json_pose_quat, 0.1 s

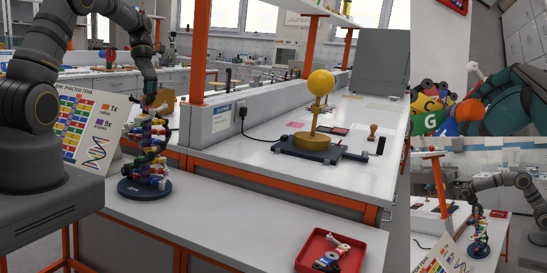R 470 35 301, 10 15 -98, -53 -83 -18, 26, tips 12 19 105, 18 58 105, 3 58 105. Base. Camera -341 -646 487, 83 49 -27, 52 -85 7
{"arm": {"position": [0.470, 0.035, 0.301], "rotation": [0.087, -0.955, 0.281, -0.026], "gripper": 0.026, "thumb": [0.012, 0.019, 0.105], "index": [0.018, 0.058, 0.105], "middle": [0.003, 0.058, 0.105]}, "base": [0.000, 0.000, 0.000]}

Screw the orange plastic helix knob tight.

{"arm": {"position": [0.469, 0.035, 0.301], "rotation": [0.079, -0.912, 0.400, -0.035], "gripper": 0.028, "thumb": [0.013, 0.018, 0.105], "index": [0.018, 0.060, 0.105], "middle": [0.003, 0.060, 0.105]}}
